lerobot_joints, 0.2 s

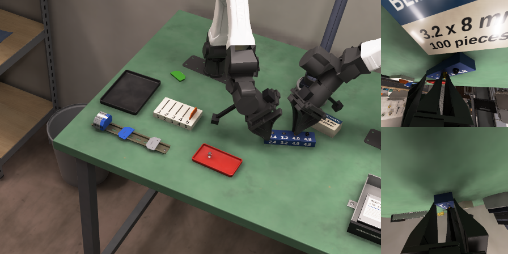R joints 39 9 122 39 46 -76, 245 -34 27, -35 62 -71, -87 -49 0, 40. L joints 72 -12 141 17 115 30, 197 37 35, 55 -35 -76, 56 83 2, 9. Camera 1478 389 1204, -65 -35 -68, -52 85 6
{"right_j1.pos": 39.4, "right_j2.pos": 8.5, "right_j3.pos": 122.4, "right_j4.pos": 39.2, "right_j5.pos": 45.8, "right_j6.pos": -76.0, "right_grip.pos": 53, "left_j1.pos": 72.2, "left_j2.pos": -12.1, "left_j3.pos": 141.4, "left_j4.pos": 17.2, "left_j5.pos": 114.5, "left_j6.pos": 30.4, "left_grip.pos": 12}

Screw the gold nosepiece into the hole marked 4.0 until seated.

{"right_j1.pos": 39.4, "right_j2.pos": 8.5, "right_j3.pos": 122.4, "right_j4.pos": 39.2, "right_j5.pos": 45.8, "right_j6.pos": -76.0, "right_grip.pos": 40, "left_j1.pos": 66.1, "left_j2.pos": -16.1, "left_j3.pos": 145.3, "left_j4.pos": 11.5, "left_j5.pos": 99.3, "left_j6.pos": 10.2, "left_grip.pos": 0}
